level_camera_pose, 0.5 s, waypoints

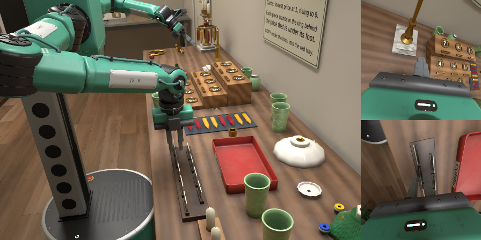R -44 474 760, 1 100 1, 99 -1 12, 18. L 40 368 1605, 69 70 -16, 5 -27 -96, 0. Base. Camera 1313, -3 46 89, 100 6 0
R489618440501600501599499512018 L510592651569570484505473404000 B500500500

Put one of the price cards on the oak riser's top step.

R489628440500600500599500513018
